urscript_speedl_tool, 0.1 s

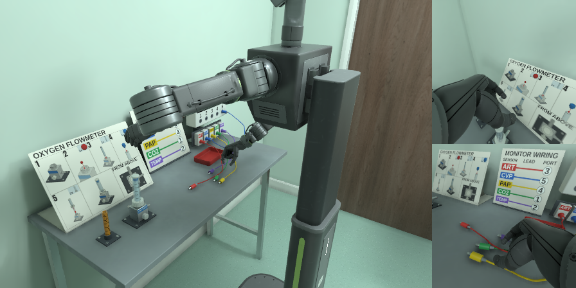R 62 663 1309, -29 83 -48, -86 0 52, 14, tips 12 20 104, 13 58 105, 5 36 62, -8 34 55, -18 33 50. L -269 425 1002, -30 77 57, 88 0 47, 21, tips 13 -16 104, 13 -63 106, 5 -36 62, -8 -34 55, -18 -33 50. Base. Camera 736, 1 40 92, 100 -1 0

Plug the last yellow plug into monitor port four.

speedl(in_tool([0.003, -0.005, -0.002, -0.01, -0.01, 0.02]), a=5) # right
rq_move(210) # right
set_thumb([0.000, 0.000, 0.000]) # right
set_index([0.000, 0.000, 0.000]) # right
set_middle([0.000, 0.000, 0.000]) # right
set_ring([0.000, 0.000, 0.000]) # right
set_little([0.000, 0.000, 0.000]) # right
speedl(in_tool([0.000, 0.000, 0.000, 0.00, 0.00, 0.00]), a=5) # left
rq_move(188) # left
set_thumb([0.000, 0.000, 0.000]) # left
set_index([0.000, 0.000, 0.000]) # left
set_middle([0.000, 0.000, 0.000]) # left
set_ring([0.000, 0.000, 0.000]) # left
set_little([0.000, 0.000, 0.000]) # left
set_base([0.000, 0.000, 0.00])
